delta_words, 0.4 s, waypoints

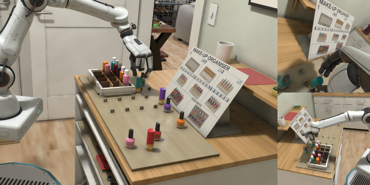R 51 553 1495, 0 100 0, 83 0 -56, 32, tips 21 40 177, 34 93 178, 9 93 178, -14 57 94, -30 55 84. Camera 668, 3 40 92, 100 -8 0

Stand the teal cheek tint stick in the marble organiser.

R down 24 near 1 close 15t500508500i500491500m500491500r500500499l500500500
